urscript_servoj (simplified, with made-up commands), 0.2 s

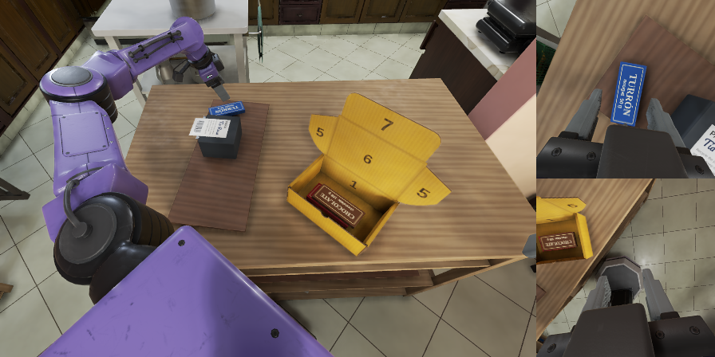R joints 121 55 98 124 -21 -129 119, 377 -164 1171, 20 0 -98, 0 -100 0, 46. L joints 102 76 67 61 -50 -74 -31, 554 620 930, 35 -8 -93, -51 -85 -12, 64. Torso joints 747. Base. Head 40 56. Camera 104 45 1451, 43 36 -83, 64 -77 0
right: servoj([2.1165, 0.9527, 1.7058, 2.1584, -0.3617, -2.2498, 2.0720])
right: rq_move(129)
left: servoj([1.7731, 1.3190, 1.1711, 1.0720, -0.8762, -1.2896, -0.5354])
left: rq_move(81)
set_torso([0.747])
set_base([0.000, 0.000, 0.0000])
set_head([0.6927, 0.9809])

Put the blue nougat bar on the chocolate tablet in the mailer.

left: servoj([1.6584, 1.2766, 1.1326, 1.0259, -0.8361, -1.1338, -0.6401])
set_base([0.000, 0.000, 0.0002])
